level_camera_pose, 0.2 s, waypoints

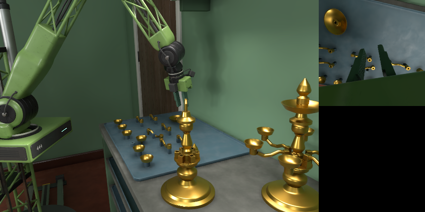R 91 284 1053, 18 97 18, 74 -1 -67, 31. Base. Camera 1170, -1 25 97, 100 5 0
R523571513518597518574499433031 B500500500

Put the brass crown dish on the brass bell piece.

R522576526517596521579500438031
